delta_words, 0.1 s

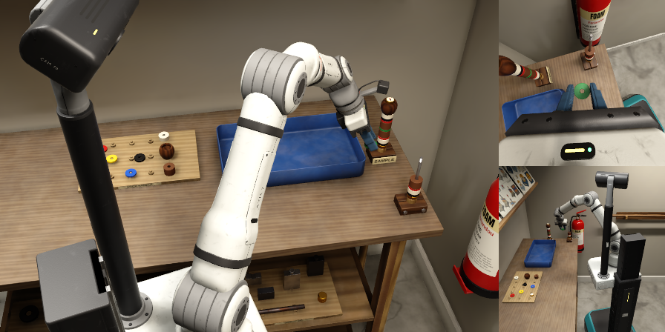R 285 935 1106, 48 87 -2, -5 0 -100, 30. Base. Camera 1138, -1 68 74, 100 2 0

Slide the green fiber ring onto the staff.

R right 53 up 6 near 15 cw 6 close 30 B500500500
